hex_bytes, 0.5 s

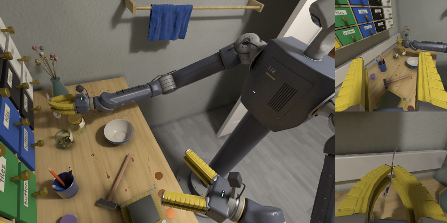R -433 627 550, -97 -3 -23, -23 10 97, 1. L 87 453 195, -87 7 48, 48 4 87, 110. Camera 824, 11 73 68, 99 -15 0

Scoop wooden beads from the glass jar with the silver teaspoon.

79C4C37BA8B877E38AFFF800801801800800800002
